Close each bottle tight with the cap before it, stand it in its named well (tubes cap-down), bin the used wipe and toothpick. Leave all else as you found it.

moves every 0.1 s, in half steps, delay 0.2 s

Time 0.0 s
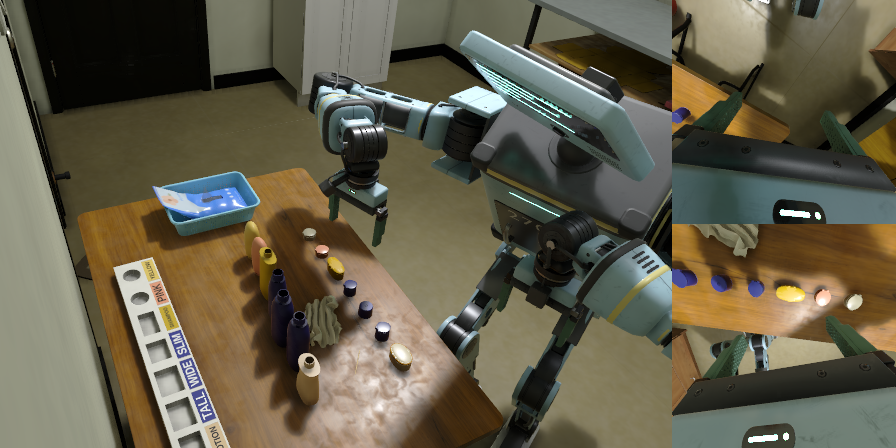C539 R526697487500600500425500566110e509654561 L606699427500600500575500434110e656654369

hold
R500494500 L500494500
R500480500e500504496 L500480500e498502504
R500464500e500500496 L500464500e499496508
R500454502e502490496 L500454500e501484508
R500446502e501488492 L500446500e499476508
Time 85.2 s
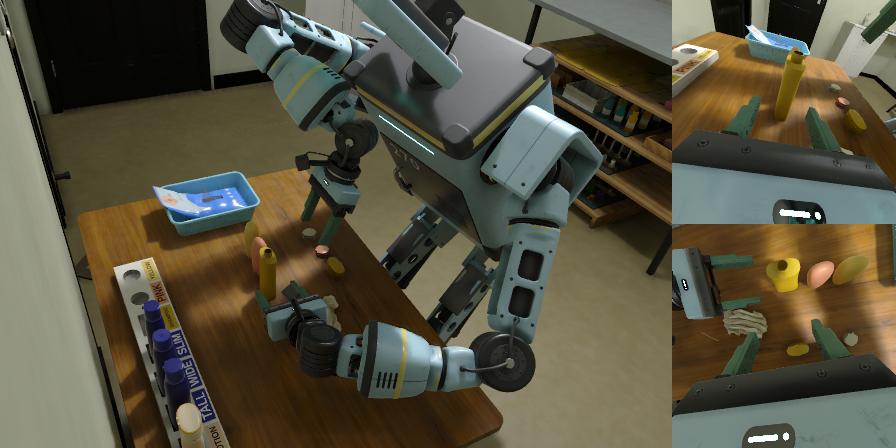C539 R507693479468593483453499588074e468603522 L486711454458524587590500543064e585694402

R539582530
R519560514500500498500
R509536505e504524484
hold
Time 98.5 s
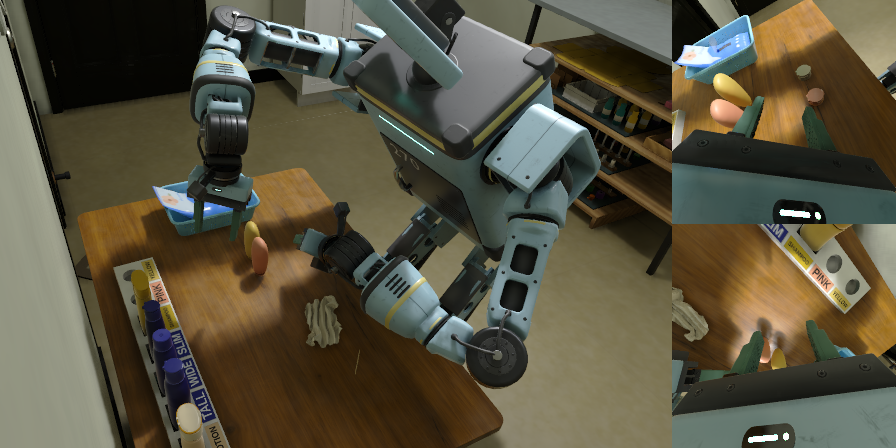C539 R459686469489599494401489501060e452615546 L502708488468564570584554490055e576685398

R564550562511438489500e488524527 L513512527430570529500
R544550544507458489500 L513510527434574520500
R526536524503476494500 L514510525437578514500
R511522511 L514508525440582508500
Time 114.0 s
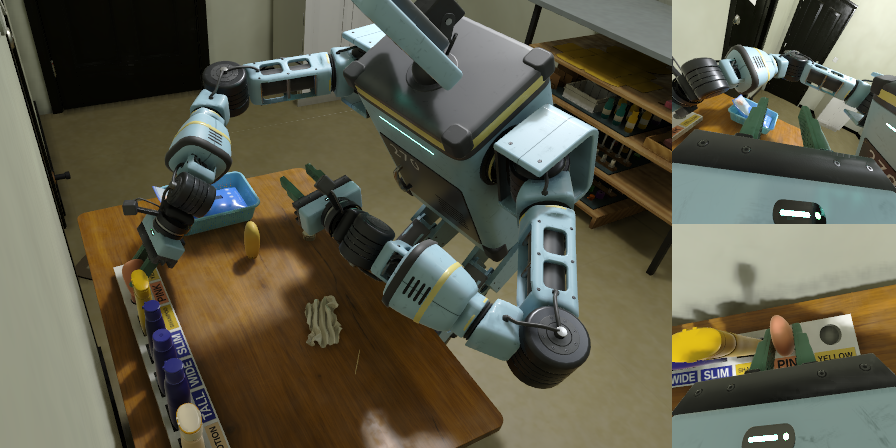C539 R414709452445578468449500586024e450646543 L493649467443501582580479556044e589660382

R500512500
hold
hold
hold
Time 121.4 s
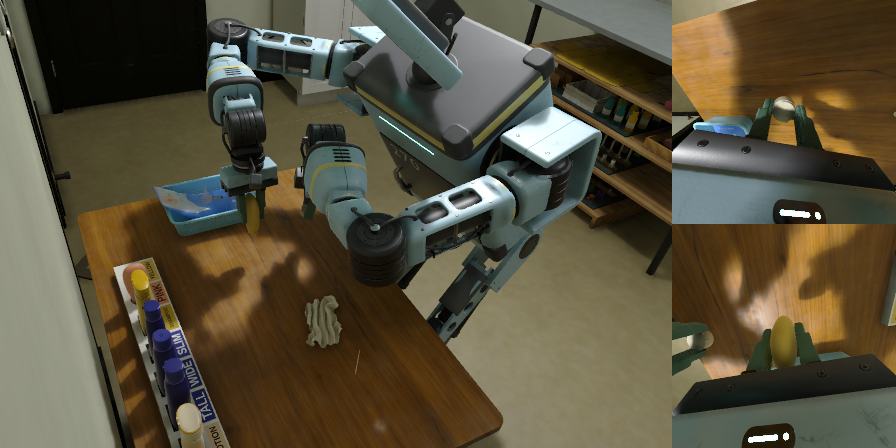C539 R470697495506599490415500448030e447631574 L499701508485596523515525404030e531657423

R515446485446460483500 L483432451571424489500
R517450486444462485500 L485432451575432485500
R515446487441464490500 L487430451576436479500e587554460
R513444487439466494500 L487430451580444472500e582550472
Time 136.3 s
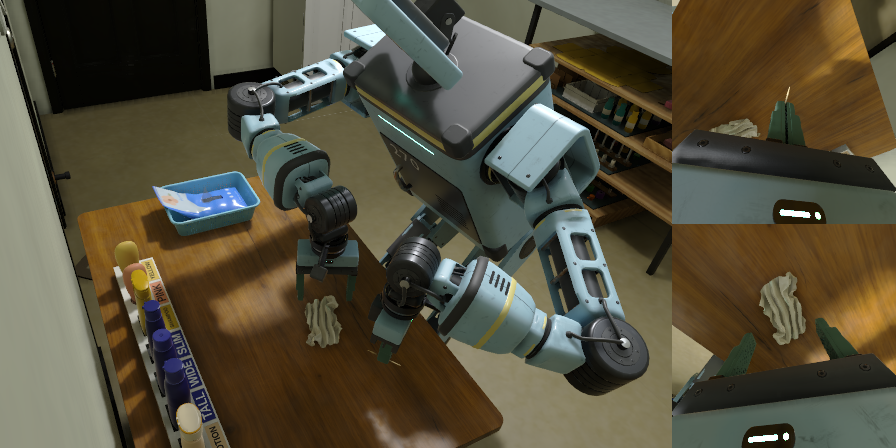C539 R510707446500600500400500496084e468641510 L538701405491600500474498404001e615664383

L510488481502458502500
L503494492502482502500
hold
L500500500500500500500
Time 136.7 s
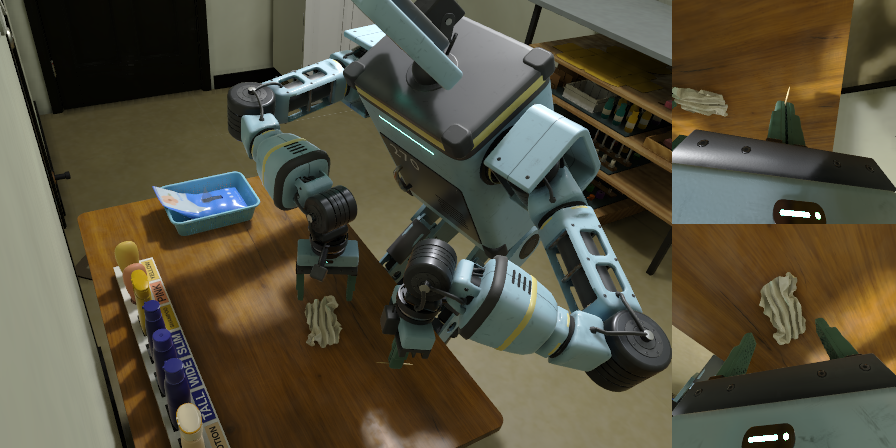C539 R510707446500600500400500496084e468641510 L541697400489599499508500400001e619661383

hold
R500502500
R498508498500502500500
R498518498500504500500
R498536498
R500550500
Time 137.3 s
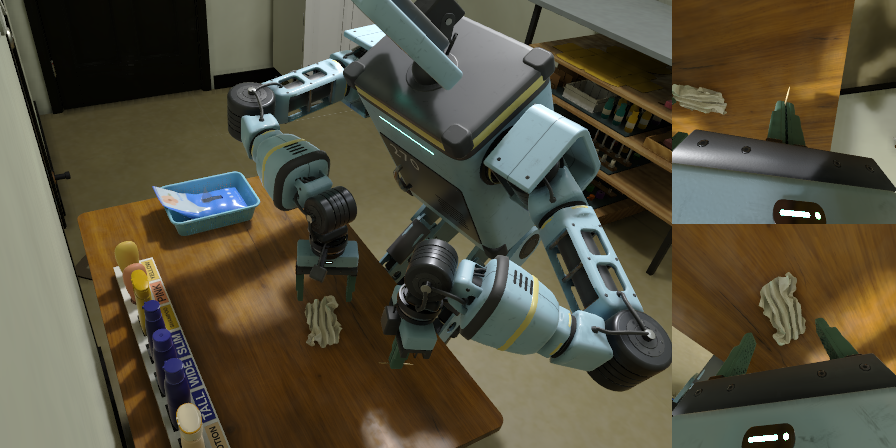C539 R510708446500600500400500497084e468642510 L541697400489599499509500400001e619661383

R500558498
R500560500
R500552500e508524497
R500540500500500500460
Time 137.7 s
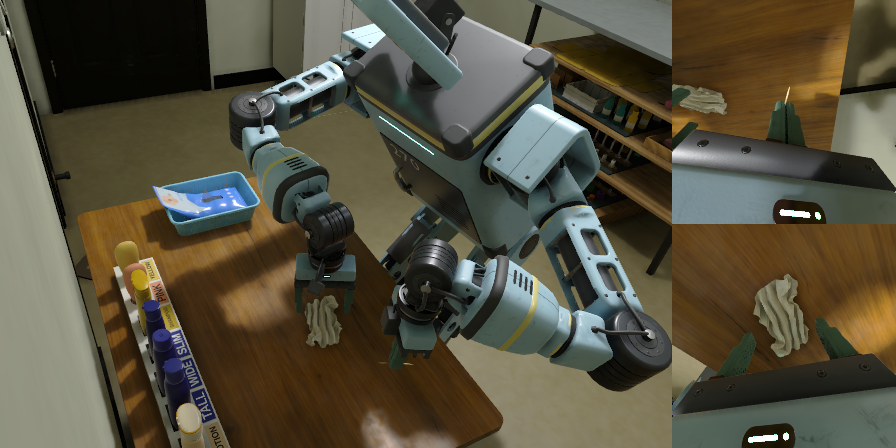C539 R509718446500600500400500498084e469648509 L541697400489599499508500400001e619661383

R500524500500500500460
R500512500500500500460
R500502500500500500490
R500500500500500500490
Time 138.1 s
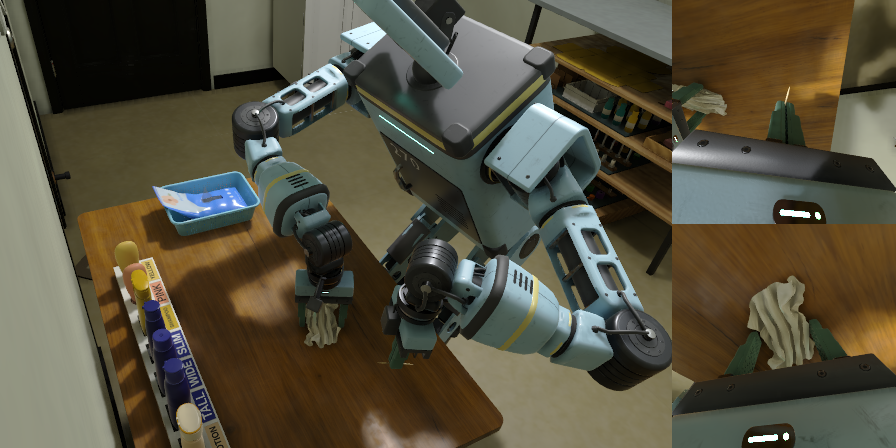C539 R509727446500600500400500497062e470652509 L541697400489599499508500400001e619660383

R500500500500500500490
R500500500500500500490
R500500500500502500490
R500500500500502500490
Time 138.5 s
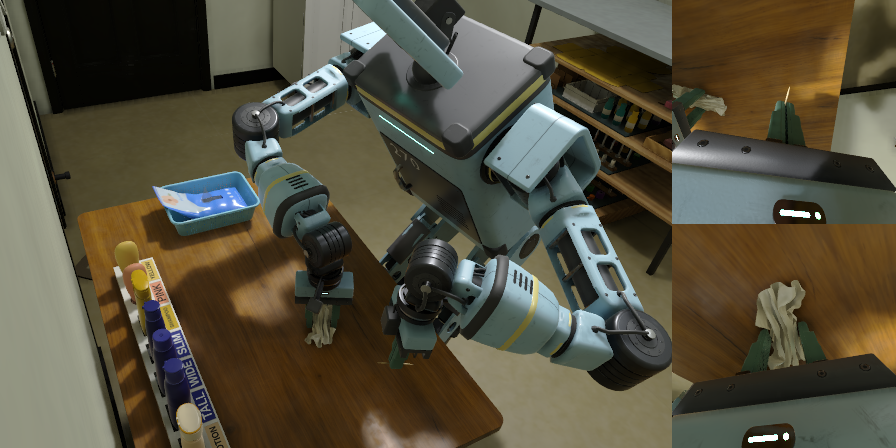C539 R509727446500600500400500497036e470652509 L541697400489599499508500400001e619660383

R500500500500500500490
R500500500500498500490
R500500500500500500492
R500498500500500500492
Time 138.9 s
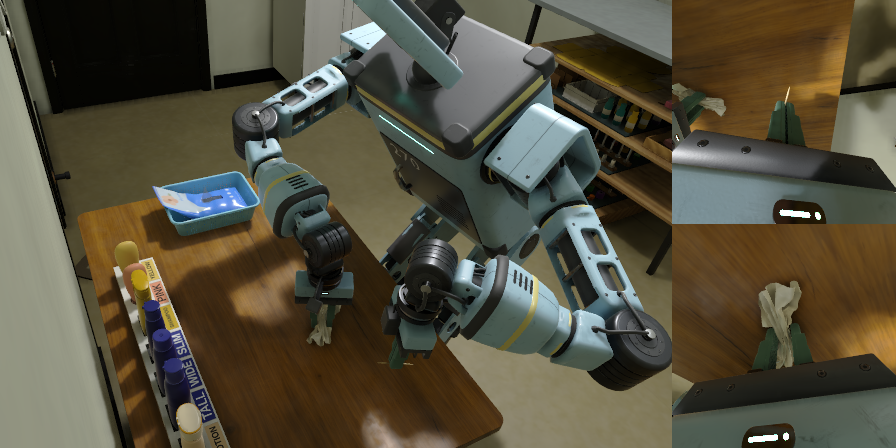C539 R509727446500600500400500498017e470652509 L541697400489599499508500400001e619660383

R500492500
R500480500500500500495
R500460500
R498440500
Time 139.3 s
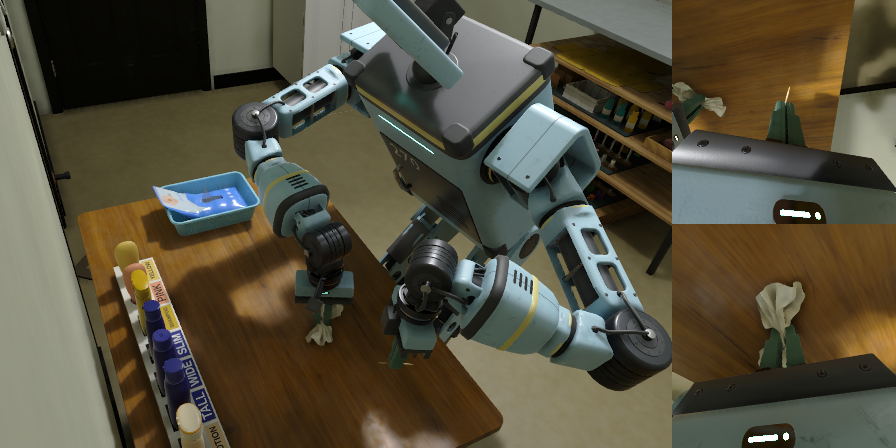C539 R510726446500600500400500498003e470651509 L541697400489599499508500400001e619660383

R496426502500502500500e488452503
R495424511500506502500
R482434526498520502500
R466446543498534502500
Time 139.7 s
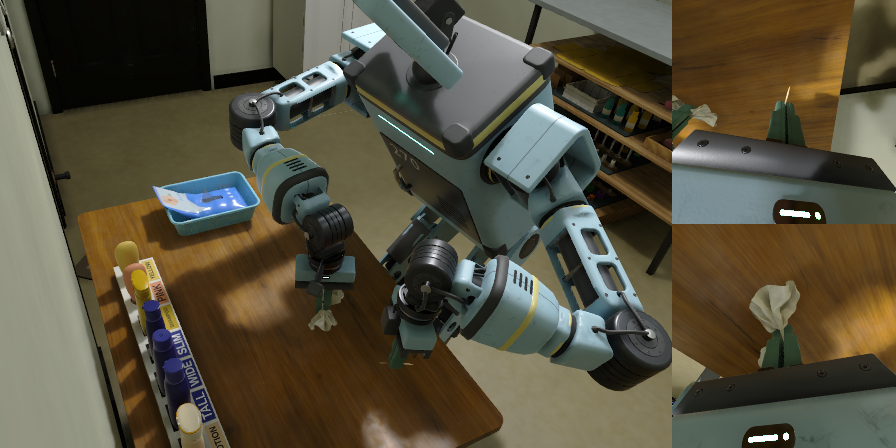C539 R509715446500600500400500499003e468645510 L541697400489599499508500400001e619661383

R450464565496550504500
R439476580496564504500
R434482587494570505500e449480593
R434482589494570505500e453478601
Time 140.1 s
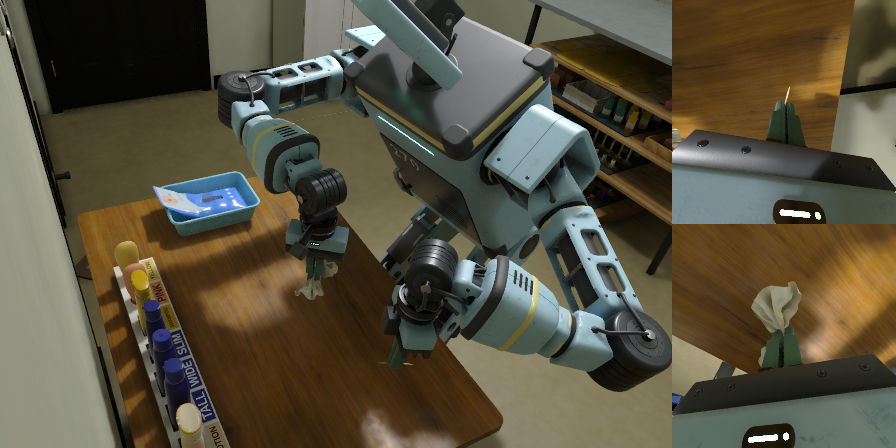C539 R501702457497600498404498529003e457637524 L541697400489599499508500400001e619661383

R439486582494564505500e463486596
R445488574494558503500e472492589
R461490552496542502500e482494566
R475494532498526500500e490496543
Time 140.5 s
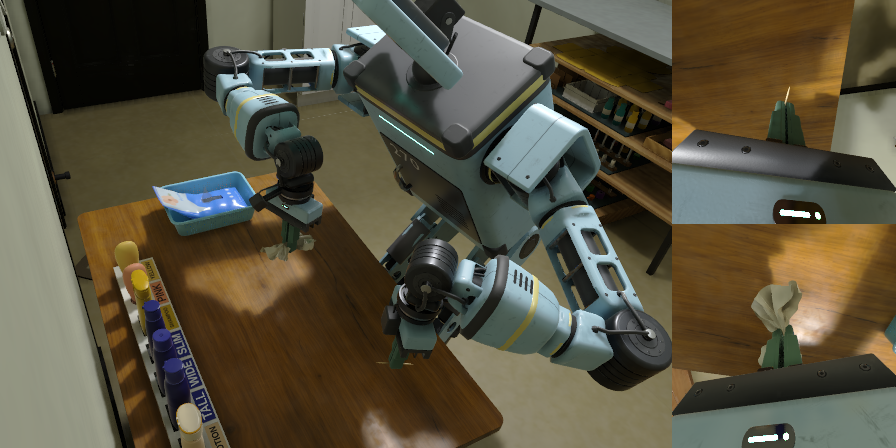C539 R488698476493600495429499571003e449634545 L541697400489599499508500400001e619661383

R489498513500512500500
hold
L500500500
R500500500
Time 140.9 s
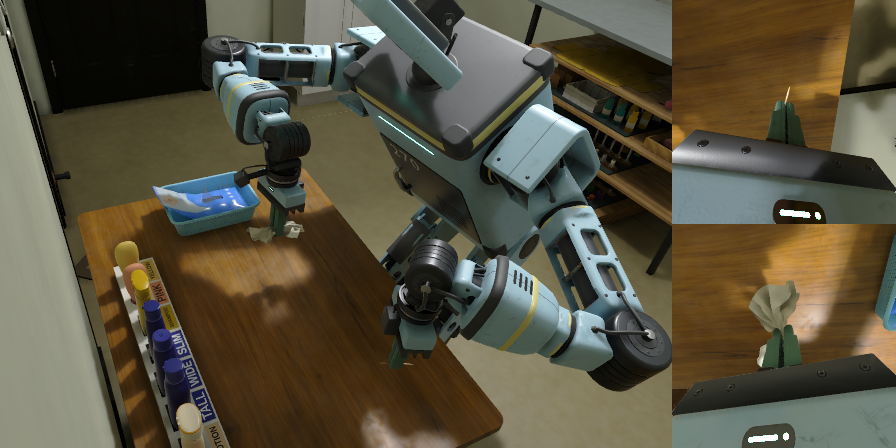C539 R483697482492600494442500582003e448634550 L541697400489599499508500400001e619661383

hold
hold
B494501499
B484501497
B473502494
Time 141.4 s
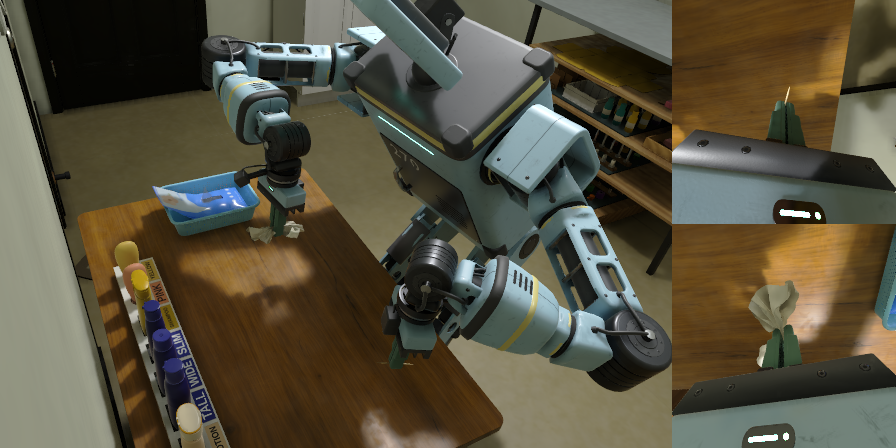C539 R483697482492600494442500582003e448633550 L541697400489599499508500400001e619661383

R504496504498502502500 B462503492
R502498502 B453503490
B446504488
B440504487
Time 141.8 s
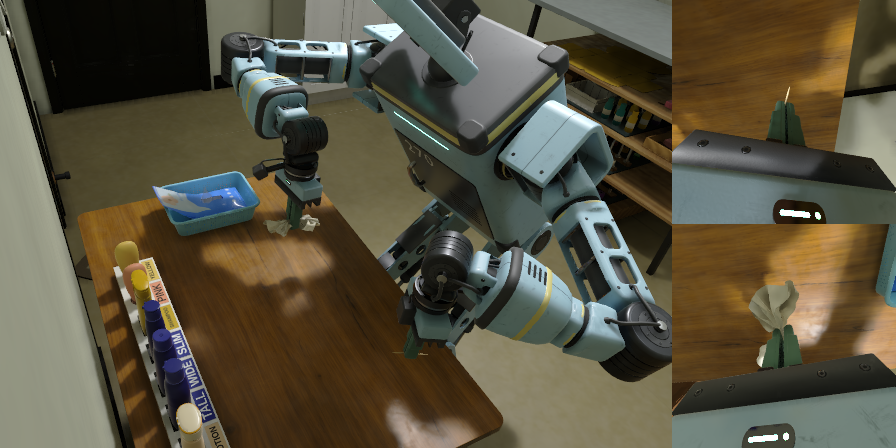C539 R494697490491599494444500583003e458633558 L549697408490599500507500400001e626661388

B436505486
B434505486
B435505485
B437505486
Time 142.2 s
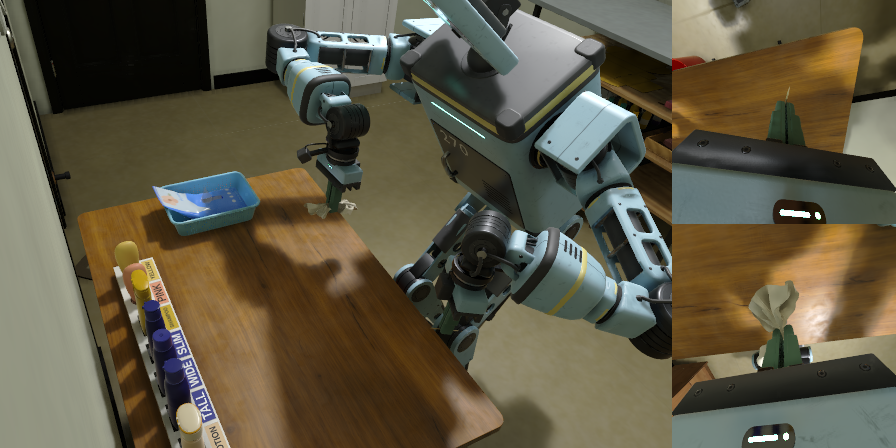C539 R516697508491599494448500585003e481633575 L568697423489599500502500400001e643661399

B441504487
B446504488
B453503490
B461503492
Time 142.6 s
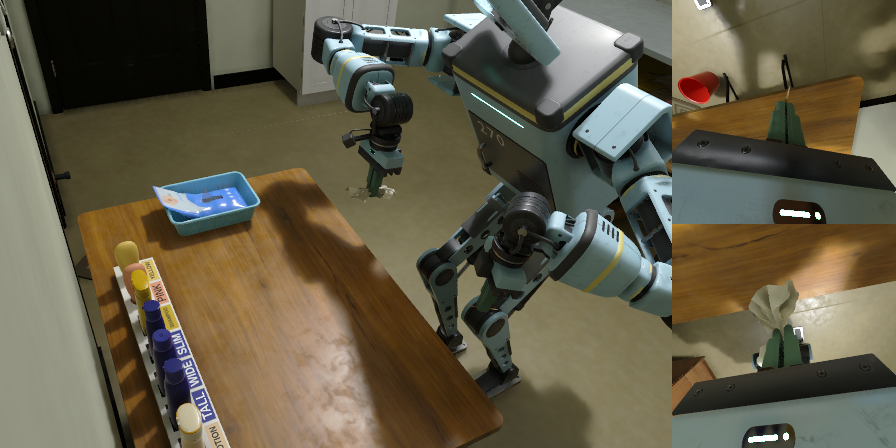C539 R538697524490599495451500587003e507633594 L587697437489599500498500400001e661661411

B472502494
B484501496
B494500498
hold
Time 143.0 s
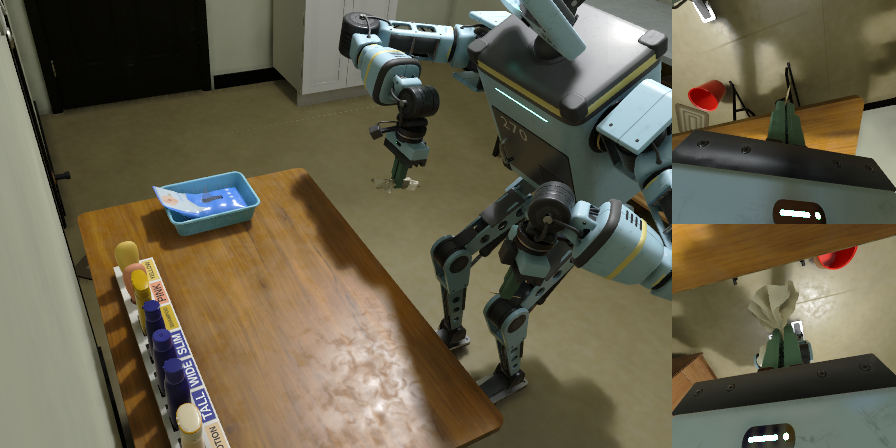C539 R552697533490599495453500589003e524633604 L599697445489599500496500400001e673661418

hold
hold
hold
hold
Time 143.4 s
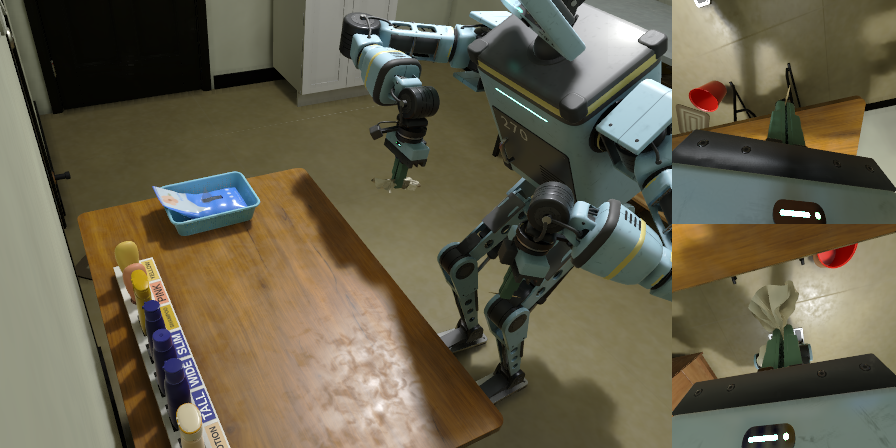C539 R552697533491599495454500589003e525633605 L598697445489599501496500400001e674661418

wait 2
B500498500
B500495500
B500491500
B500488500
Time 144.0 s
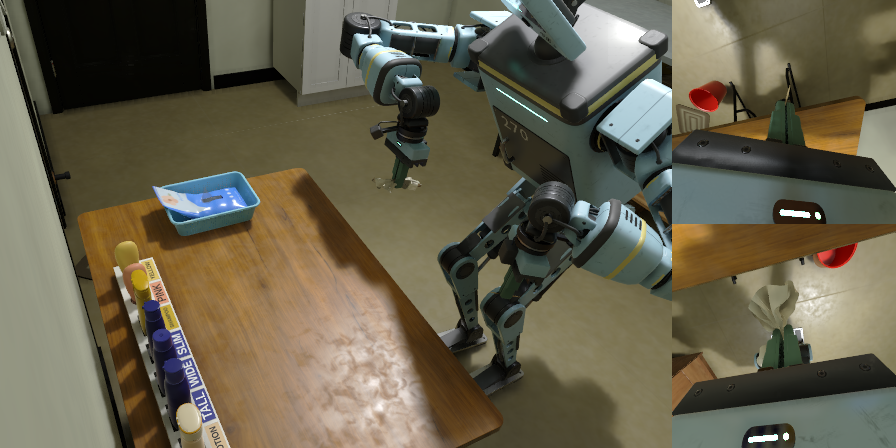C539 R552697533490599495454500589003e525633606 L598697445489599501496500400001e674661418

B500484500
B500481500
B500478500
B499475500
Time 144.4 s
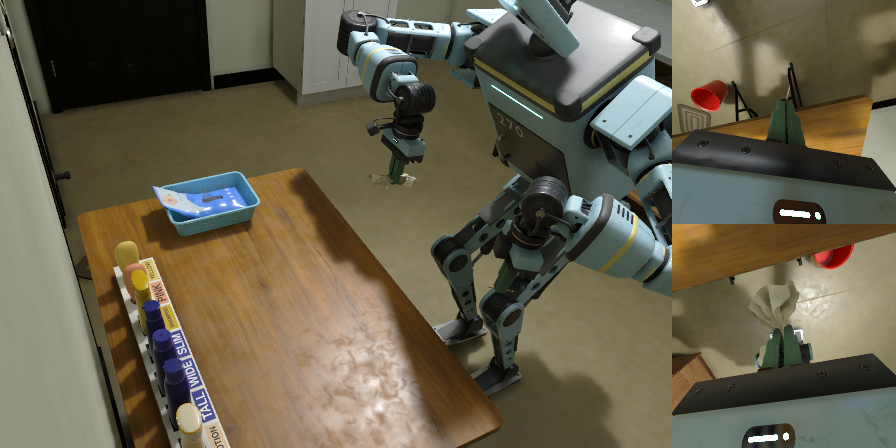C539 R550697538490599495454500589003e523633610 L596697450489599501496500400001e672661423

B499473500
B500470500
B500469500
B500466500
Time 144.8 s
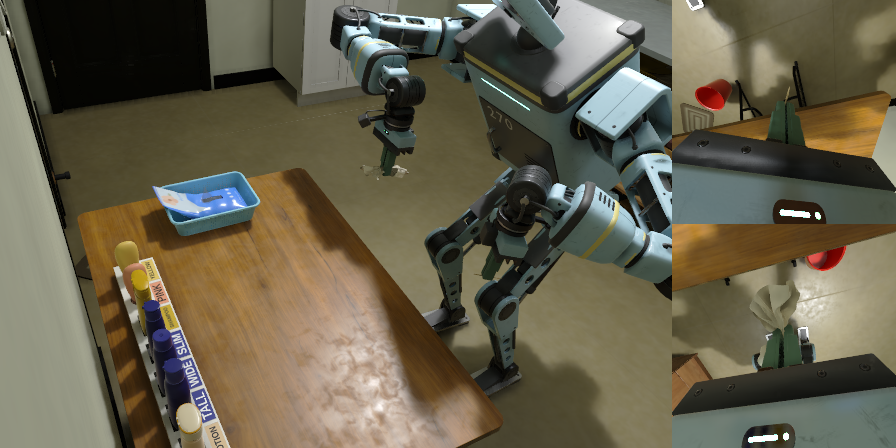C539 R544697549490599495454500589003e517633622 L591697461489599501496500400001e665661435

B499464500
B499463500
B499462500
B500462500
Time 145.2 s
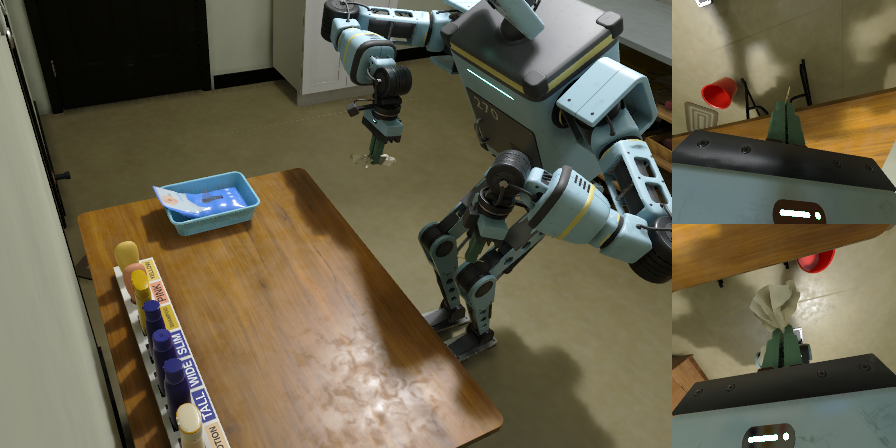C539 R537697562490599495454500589003e510633636 L584697474489599501496500400001e659661449

B500461500
B500461500
B499461500
B499462500
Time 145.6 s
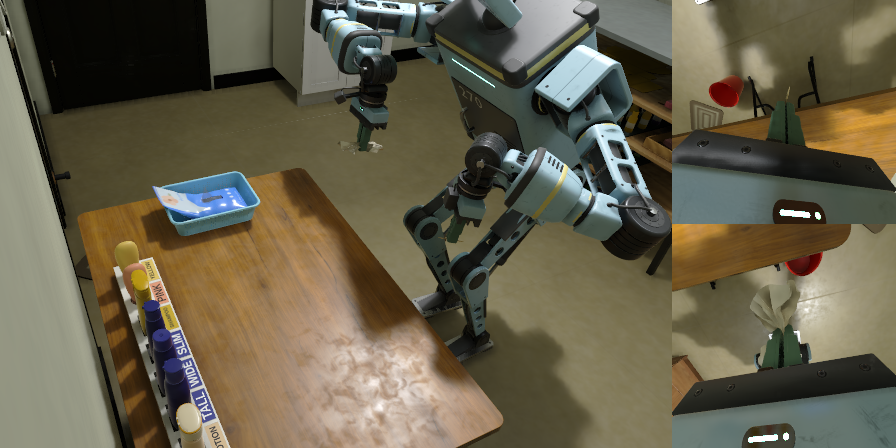C539 R530697577490599495454500589003e502633651 L576697489489599501496500400001e651661464

B499462500
B500463500
B500465500
B500466501
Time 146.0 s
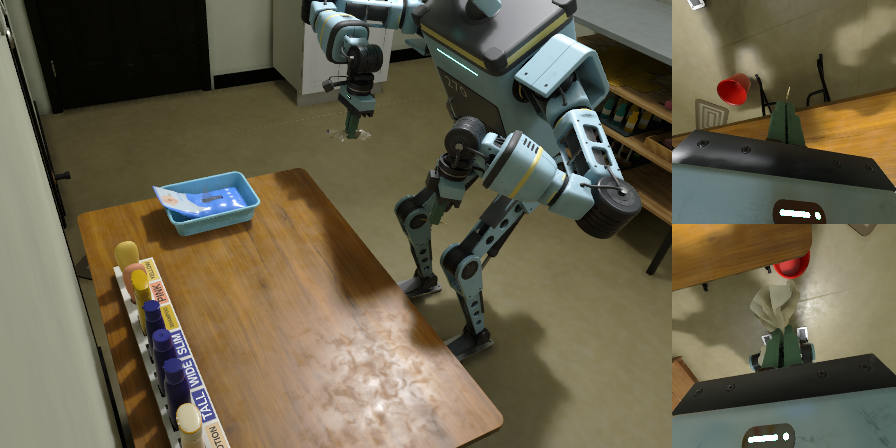C539 R523697590490599495454500589003e497633662 L570697502489599500496500400001e645661475

B499469500
B499471500
B500473500
B500476500
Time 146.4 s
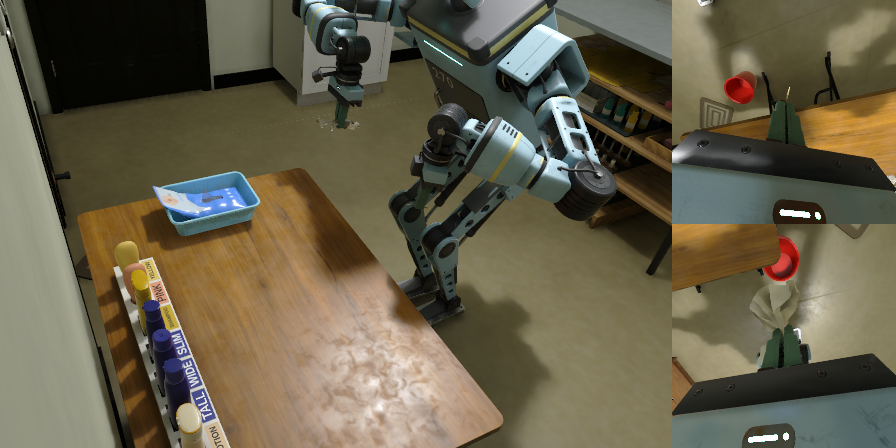C539 R516697605491599495454500589003e489633678 L562697517489599500496500400001e637661491

B500478500
B500482500
B500485500
B499488500
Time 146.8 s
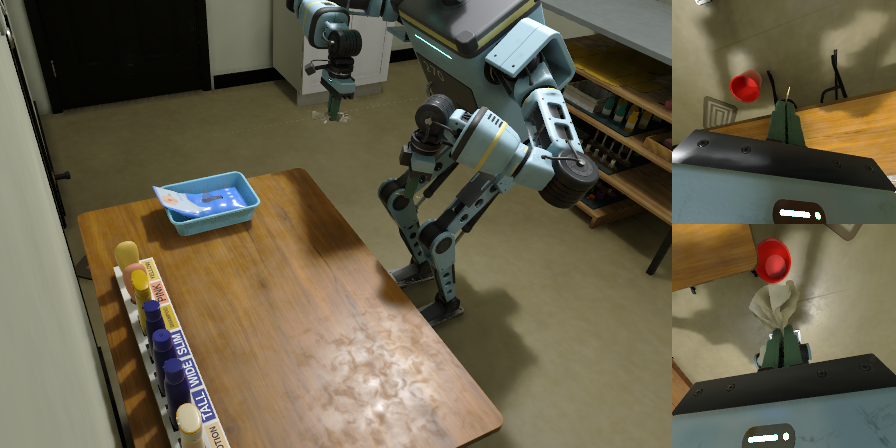C539 R511697613491599495454500589003e485633685 L558697525489599500496500400001e634661498

B499491500
B500495500
hold
hold
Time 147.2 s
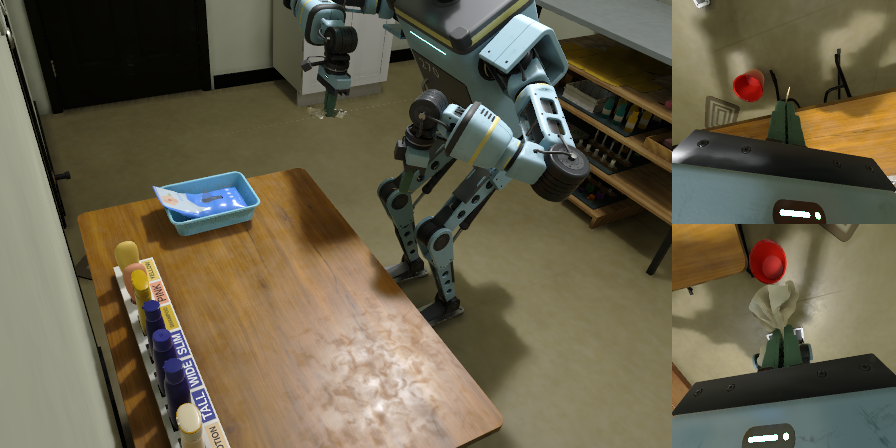C539 R509697618491599495454500589003e483633690 L556697530489599500496500400001e631661503

hold
hold
hold
hold
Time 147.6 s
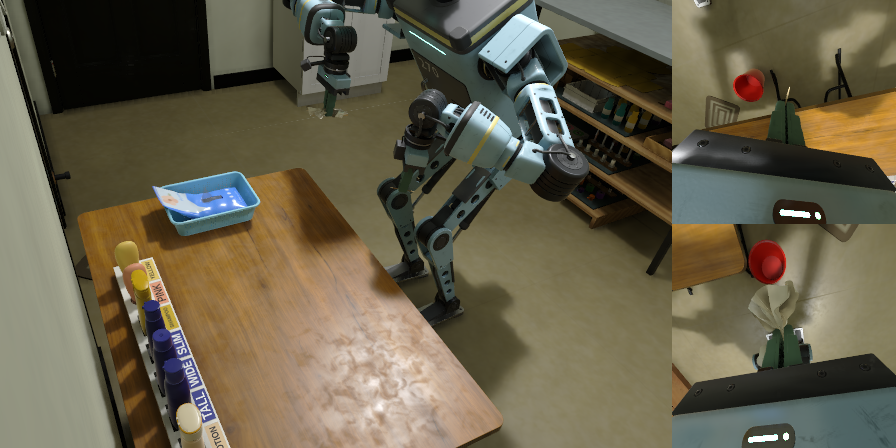C539 R509697618490599495454500589003e482633690 L555697530489599501496500400001e631661503

hold
R500504500e500512498 L500504500
R500512500e498534502 L500512500e498516500
R500522500e496554502 L500522500e498530502
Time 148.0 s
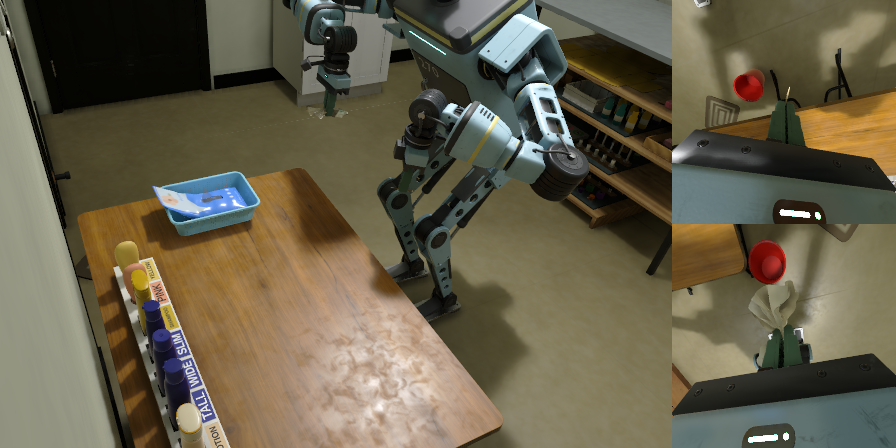C539 R509697618490599495454500589003e482633690 L555697530489599501496500400001e631661503

R500532502e496564500 L500532500e498540502
R500542502e496572500 L500542500e498544500
R500550500e496578498 L500550500e498548500
R498554500e496578498 L500552500e500550500
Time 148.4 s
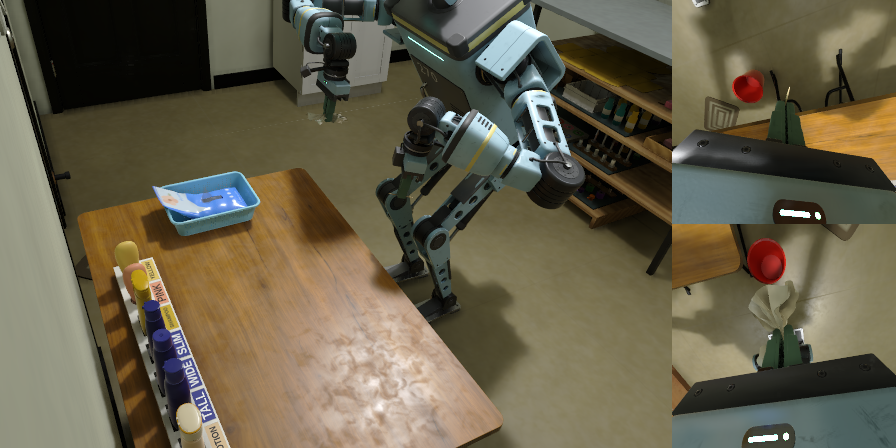C539 R509703618491599495454500589003e482644690 L555703530489599501496500400001e631666503

R500550500502500500500e496572496 L500550500e498550500
R500546500e496566496 L500544500500500498500e498548498
R500538498e496556496 L500538500e496540498
R500536500e496552498 L500536500e500536498
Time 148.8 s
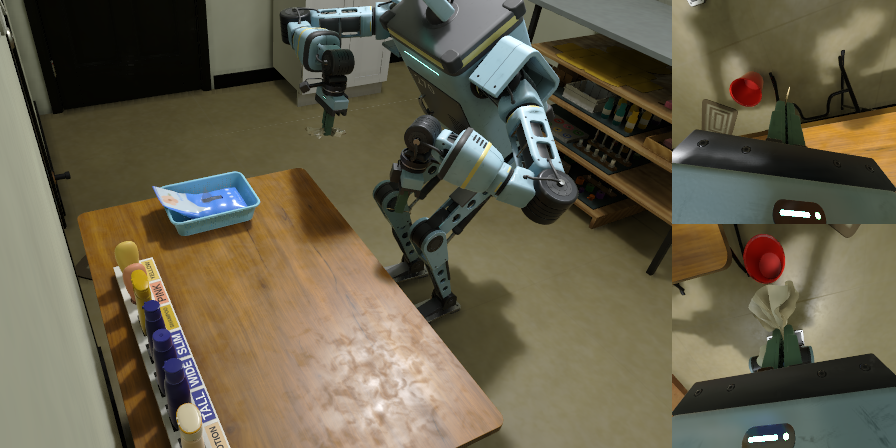C539 R509715618491599496453499588003e481664690 L555715530490599500496500400001e631680503

R500536500e496552498 L500536500e500536498
R500534500e494548499 L500534500e500536496
R500538500e494554499 L500538500e500538496
R498536500e494554497 L500536500e498540496
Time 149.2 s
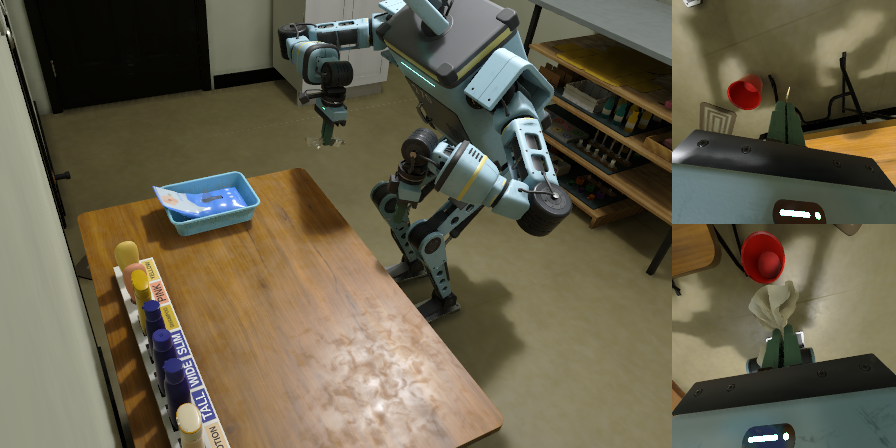C539 R509722618491599496453499588003e480672689 L555722530490600501496500400001e630686503

R498538500e494556497 L500538500e498540496
R500538500e494556497 L500538500e498540496
R500540500e493556495 L500538500e498540496
R500536500e493554495 L498536500e497540494
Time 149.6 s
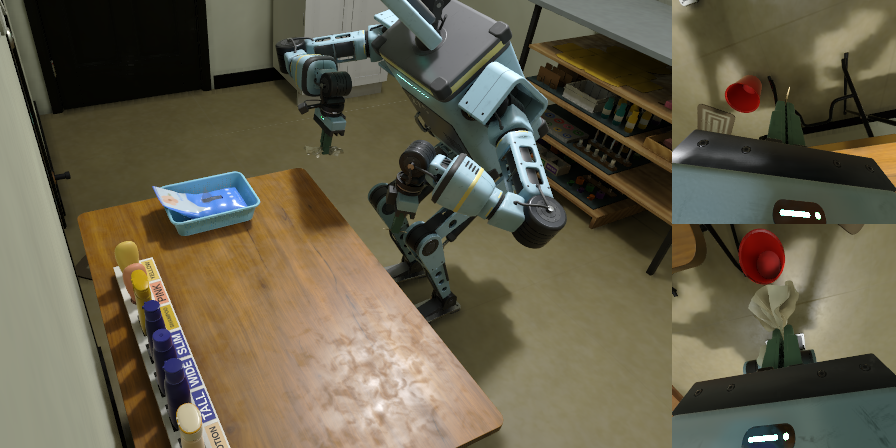C539 R509731618491599496453500588003e479684688 L555731530490600500496500400001e630694502

R500534500e493554495 L498536500e497538494
R500538500e493556495 L500538500e499538494
R500538500e493556493 L500538498e499540494
R500538500e491558493 L500536500e497542494
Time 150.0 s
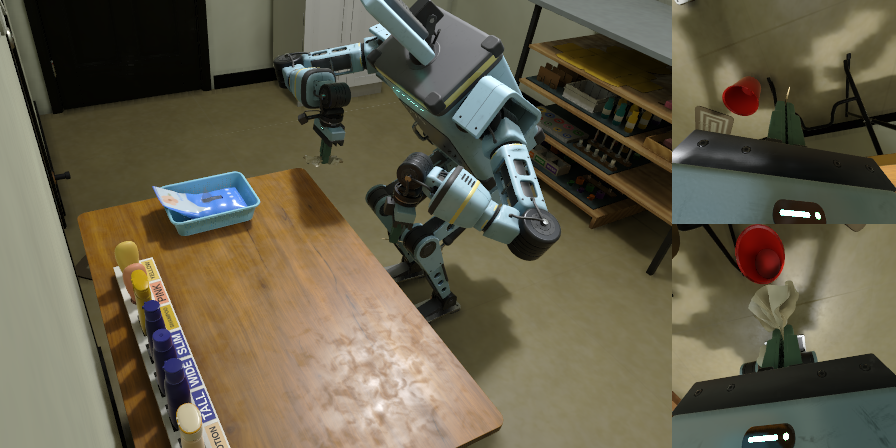C539 R509738618491599496453500588003e477696687 L555739530490600500496500400001e629703501

R500536500e493558491 L500536500e497540494
R500536500e493558491 L500536500e499538494
R500536500e493558491 L500536500e499538494
R500534500e493560491 L500534500e499538494
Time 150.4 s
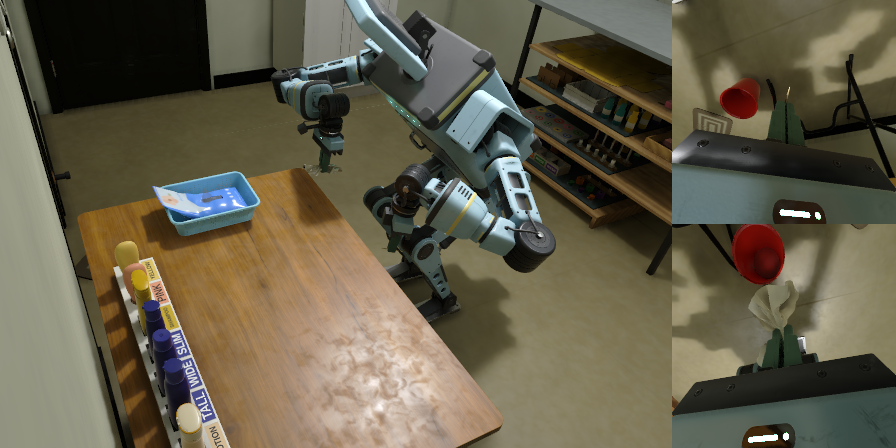C539 R509748618491599496453500588003e476711685 L555748530490600500496500400001e629713500

R500530500e495558488 L500528500500500502500e497536494
R500522500e493552487 L500520500e495534492
R500510500e497536490 L500510500e495520494
Re502518496
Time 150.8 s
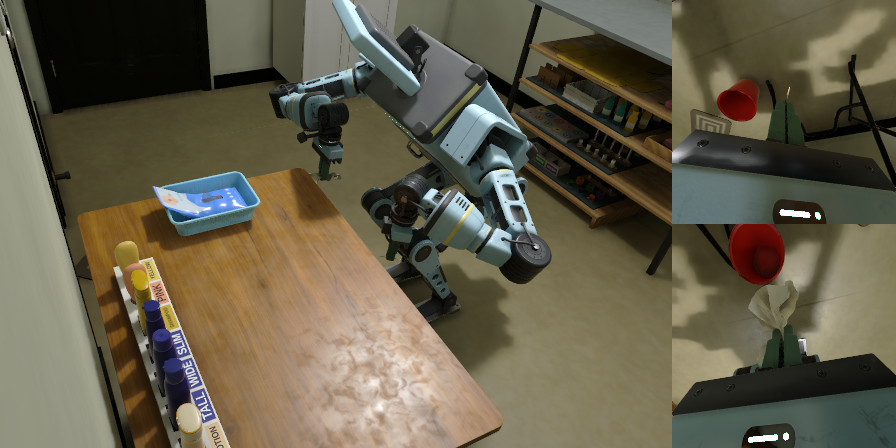C539 R509754618491599496453500588003e475721683 L555753530489599501496500400001e628719499

hold
hold
R500504500500502500500 L500504500
hold
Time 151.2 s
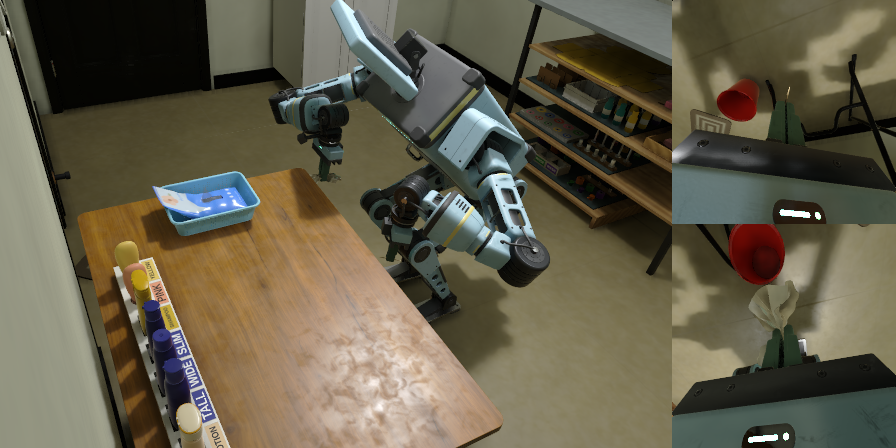C539 R509754618491599495453500588003e475725681 L555754530489599500496500400001e628722498

R500508500498498500500 L500504502
R500522500498496502500e495492513 L496510504
R500548498496492504500e492482521 L493522511500500502500
R498580496493486509500e495494531 L490538519500500504500
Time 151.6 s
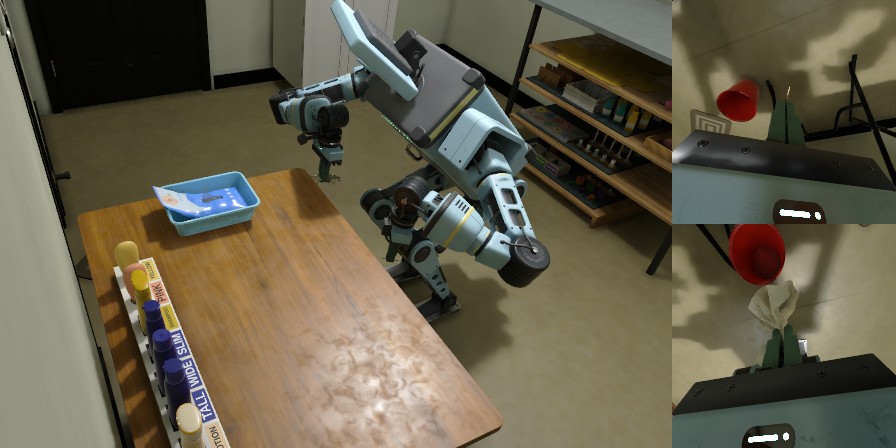C539 R509755618490599495453500588003e475726682 L555755530489599501496500400001e628722498

R491606493491480509500e507524533 L485550528501500506500
R482620484491478509500e515544531 L481558532501500508500
R471622469489478511500e524556524 L481562532499500508500
R458622456489478511500 L481564532499500508500
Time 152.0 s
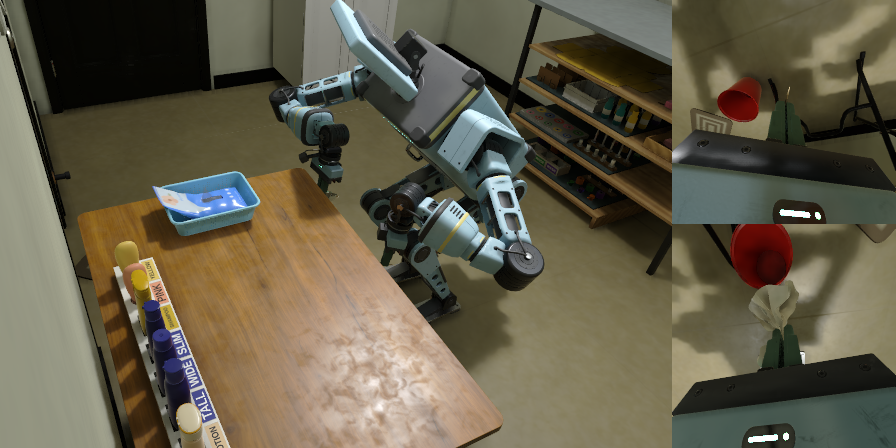C539 R508774617486598489443501582003e474726687 L553763535486599501496500400001e627727500

R449624447489478511500 L479564532501500508500
R446624443487478511500 L481564532501500508500
R446624441487476511500e522538480 L481562534501500508500
R446622441489476511500e521534468 L481562534501500508500
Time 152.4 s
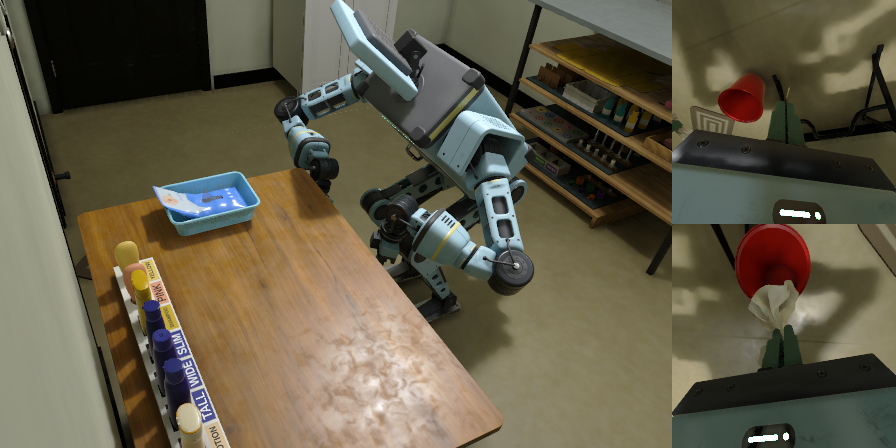C539 R499800607481596478430502571003e479737690 L548777542480598501496500400001e625736504

R448614441489480511500e524534460 L481562532501500508500
R448598443491482509500 L481562532499500508500
R448572443493486507500 L481562532499500508500
R449538445 L481562532501500508500
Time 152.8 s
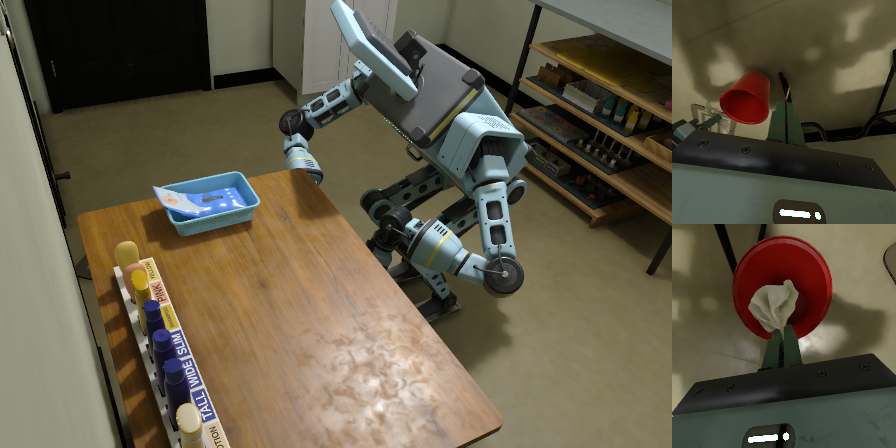C539 R486828593478592467417500556003e486746681 L544792550474597501496500400001e624748511

R455514450496498500500 L481562532501500508500
R468502463 L481562532501500508500
R482500480500500500540 L481562534501500508500
R493498491500500500540 L481562532501500508500
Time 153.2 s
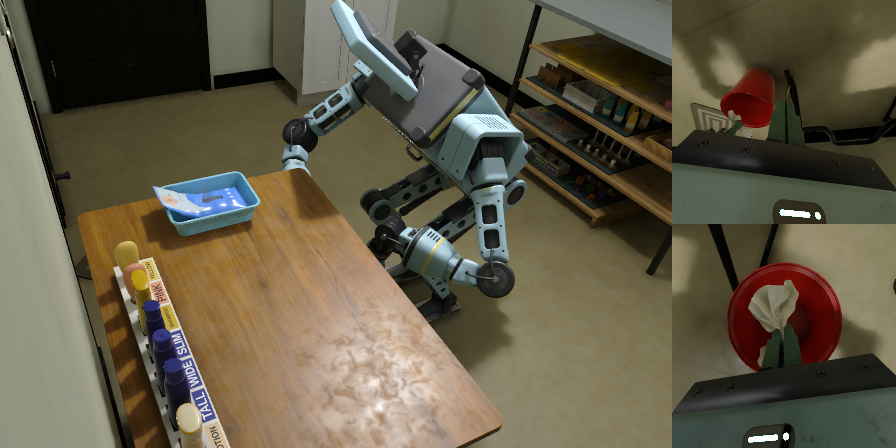C539 R477833584477590464415500553003e488748673 L540804556469595501496500400001e624754516

R498498498500500500540 L473562533501500508500
R500500500500500500540 L459562536501500506500
R500500502 L437560540499498506500
R500498504 L412560544499500508500e429542555
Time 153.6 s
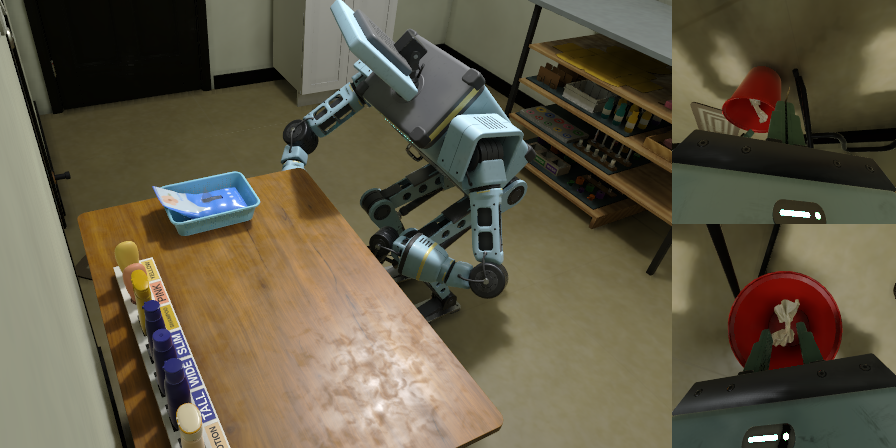C539 R475833582477591464415500553049e489747670 L533819564464593502496500400001e621764527

R502492520e488490519 L398554546501500508500e415536556
R504480546 L393542540501500506500e411526555
R507468576 L399528534500500504500
R509458598 L402514525
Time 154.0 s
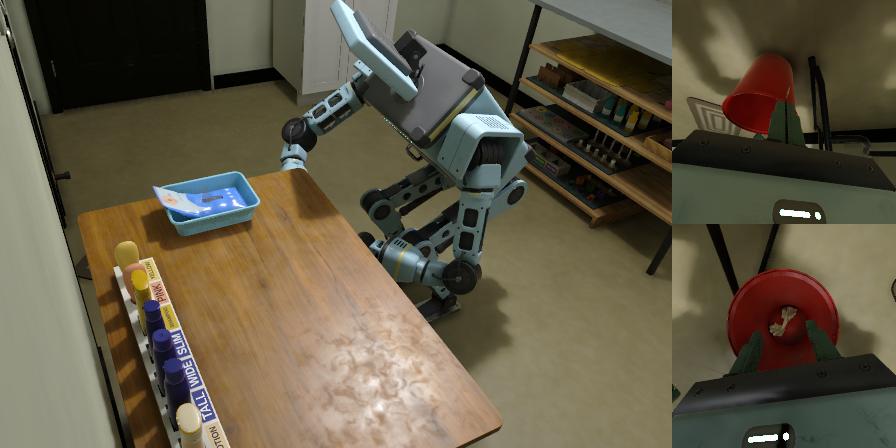C539 R476832585477591464415500553060e487747672 L516830573459591502496500400001e609771536

R510452610 L407504519
R512452611500500500500e485462614 L409500517
R513452615e493456613 L409498517
R513452613e503454612 L413498516
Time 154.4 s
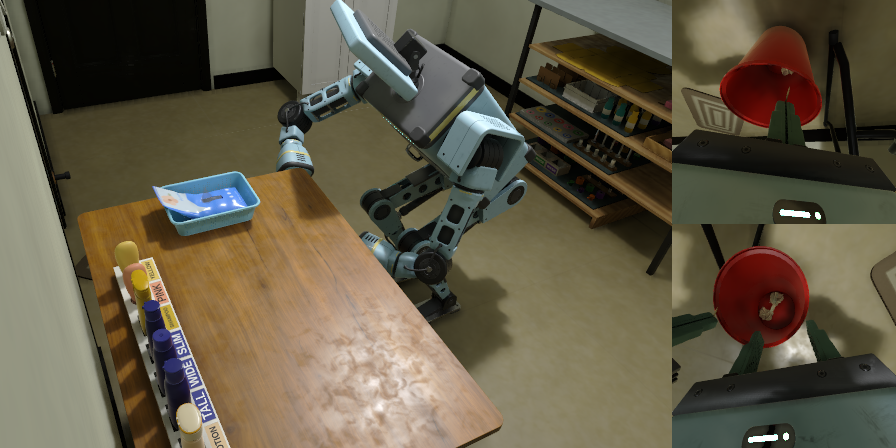C539 R479822606478591464416501554060e482742693 L495833578458591501496500400001e590772547

R511458599500500502500e509458600 L427498513
R509468577 L453500508
R507480550 L476500504500500500540
R502490524 L490498501500500500540
